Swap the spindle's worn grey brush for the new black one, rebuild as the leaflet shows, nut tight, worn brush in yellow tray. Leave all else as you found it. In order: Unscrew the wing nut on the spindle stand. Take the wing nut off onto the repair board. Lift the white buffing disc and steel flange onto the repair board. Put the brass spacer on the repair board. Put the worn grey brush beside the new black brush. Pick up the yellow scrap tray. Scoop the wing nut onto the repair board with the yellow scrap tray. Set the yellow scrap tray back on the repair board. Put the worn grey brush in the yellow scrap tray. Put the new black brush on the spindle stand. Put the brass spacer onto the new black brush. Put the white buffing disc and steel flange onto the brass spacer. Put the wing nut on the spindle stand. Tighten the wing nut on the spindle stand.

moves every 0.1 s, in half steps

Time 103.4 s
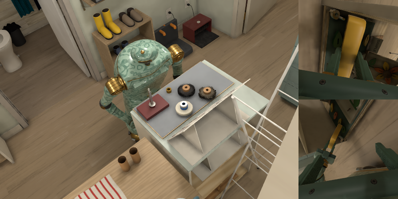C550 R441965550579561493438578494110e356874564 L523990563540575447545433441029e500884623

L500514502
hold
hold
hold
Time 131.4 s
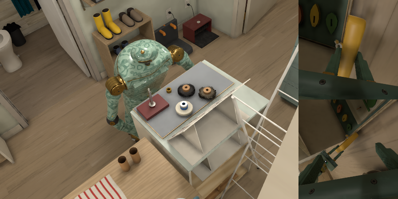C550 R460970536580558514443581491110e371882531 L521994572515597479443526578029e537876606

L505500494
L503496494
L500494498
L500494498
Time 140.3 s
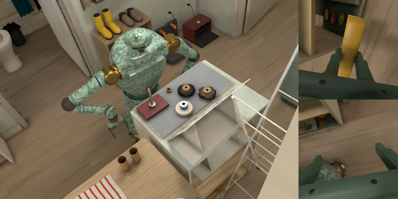C550 R384900511520594472419500441110e323799508 L508948588532584456450554568029e532850639

R500456500498500500500e493460513 L500456500e493458507
R500456502e493460513 L500456500e493458507
R500454500e492458515 L500454500e493458509
R500458500e492460515 L500456500e493458507
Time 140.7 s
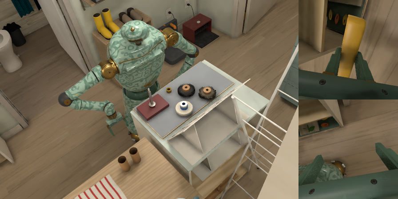C550 R384891511520594471419499441110e322790511 L508939587532584456450554568029e531841641

R500456500e493460513 L500456500e493458507
R500458500e493460513 L500456500e493458505
R500456500e493458513 L500454500e493456507
R500456502e493460513 L500456502e493456505
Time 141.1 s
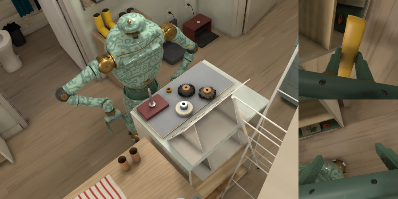C550 R384882510520593471419499441110e320782514 L508930587532584456450554568029e530831643

R500454502e493458513 L500454502e493458505
R500456500e493460513 L500456500e493458505
R500456500e493460513 L500454500e493458507
R498458502e495460512 L498456502e493458505
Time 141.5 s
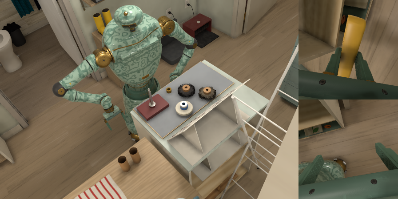C550 R384873511520594471419499441110e319774517 L508921587532584456450554568029e529822644

R500456500e495460512 L500456502e493456505
R500454500e495458512 L500454500e493456505
R500454502e493458511 L500454500e495456506
R500458500e495462512 L500458500e494458503
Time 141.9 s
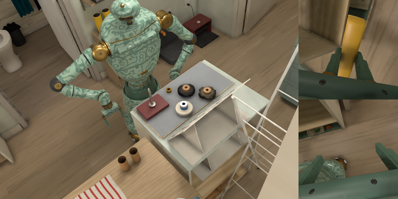C550 R384863511520594471419500441110e318765519 L507911588532584456450554568029e528812645

R500456500e495460512 L500456502e493456505
R500456502e495460512 L500454502e493456505
R500454502e495460512 L500454502e495456506
R500456500502500500500e495460510 L498456500e496458504
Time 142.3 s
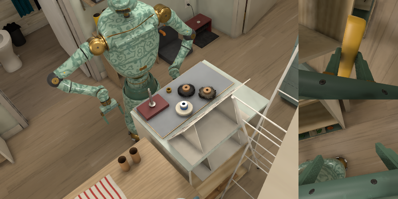C550 R384854511520594471419499442110e317757521 L508902588532584456450554568029e526803646

R500458500e495462510 L498456500e496458504
R500460500e497464510 L500458500e494458503
R498460502e497462510 L500458502e494458503
R500456500e497460510 L500458502e494458503
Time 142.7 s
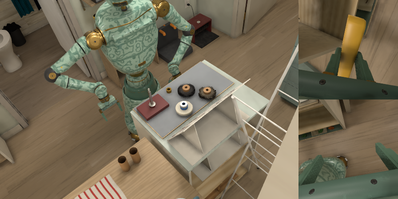C550 R384845511520594472419500441110e316749523 L507893588532584456450554568029e525794647

R500460500e497464508 L498460502e494458501
R500466502e499468508 L498466502e492462499
R498474502e499474508 L500472502e492468499
R500482500e499482506 L500480502502498500500e494478501
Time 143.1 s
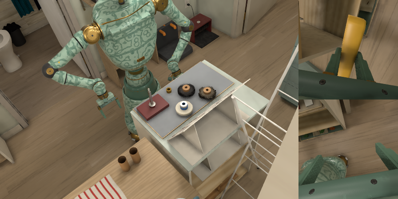C550 R384838511520594472419500441110e316742525 L507886588532584456450554568029e524786647

R500488500 L500488500e498488502
R500494500 L500494500500500500500
hold
hold
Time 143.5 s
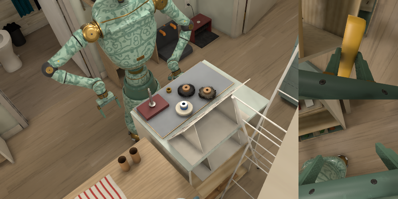C550 R384837511520594472419500441110e316741526 L507885588532585457450553568029e523784647

L500498500
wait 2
Le507496489
Le512494479
L504494502e518490480
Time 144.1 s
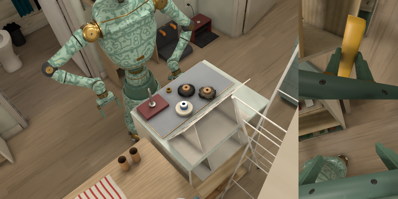C550 R384837511520594472419500442110e316741526 L507885588532585457450553568029e525784645

L511478511500504500500e531478495
L524460523500510500500e545462515
L535442534500514500500
L542430539500516500500
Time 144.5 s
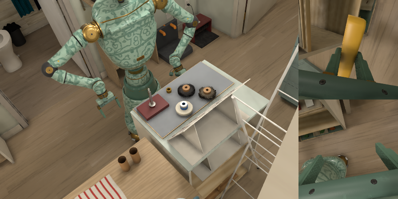C550 R384837511520594472419500441110e316741525 L512877593529585455454553571029e533776647

L544424543500518498500
L546422543498520498500
L544422543498518500500
L544424543500518500500
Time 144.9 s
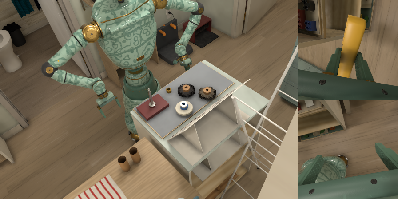C550 R384837511520594472419500441110e316741526 L521861602523585452464553577029e544758658

L546424543500518500500
L546422543500520500500
L546422545500520498500
L544424545498518498500
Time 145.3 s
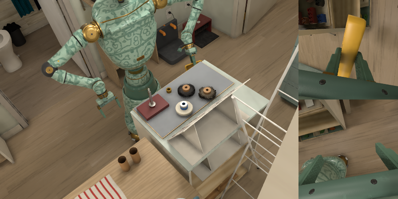C550 R384837511520594472419500441110e316741525 L530845611516585450475553581029e548737669

L544424543498518500500
L544424543500518500500
L548422541500518500500
L549422533500518500500
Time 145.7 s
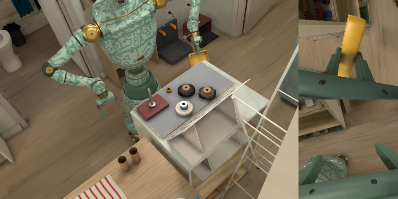C550 R384837511520594472419500441110e316741525 L540828620509585448486553584029e544716678

L552428521500518500500
L553436511500516498500
L557438498500512498500
L560436480
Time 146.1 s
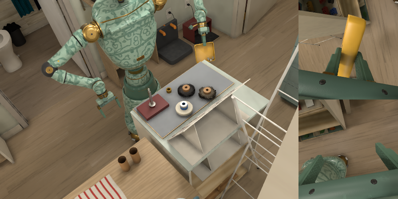C550 R384837511520594472419500441110e316741525 L551814623503585448496553585029e532709691

R500500500 L566438465500504500500
L567444453500504500500
L568448447500504500500
L566450444500504498500
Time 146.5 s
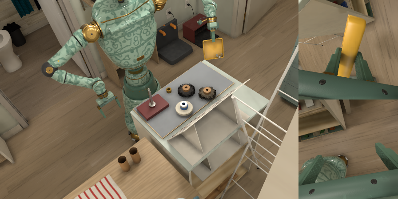C550 R384837511520594472419500441110e316741525 L566802614501586448498552586029e534709689

L566450442
L566450442500502498500
L568450445500504500500
L566450444
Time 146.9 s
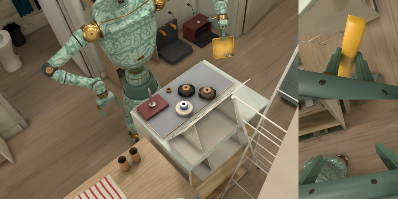C550 R384837511520594472419500441110e316741525 L580792602499586449501551586029e541713682

L562450442500504498500
L557448437500504498500
L539446432500508498500
L514446425502514498500
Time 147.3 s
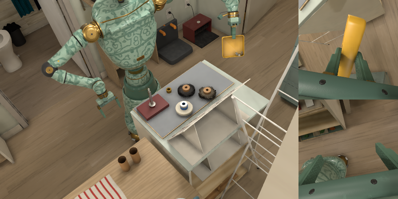C550 R384837511520594472419500441110e316741525 L592781589497587450505550587029e548720672

L482452426504522496500
L453458429504528496500
L432464437504530498500
L424470442504528498500
